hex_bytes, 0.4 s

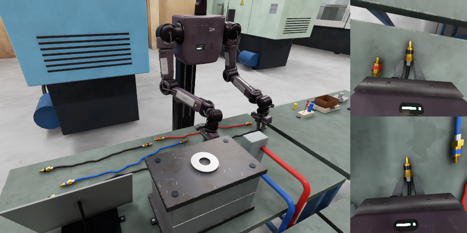R 179 710 856, -15 98 -8, -47 0 88, 24. L 571 712 1066, 15 99 8, 47 0 -88, 24. Base. Camera 1586, 1 51 86, 100 -1 0

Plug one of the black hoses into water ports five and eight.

80380080A800800800FF27FF7FF7FA800800800FF2800800800
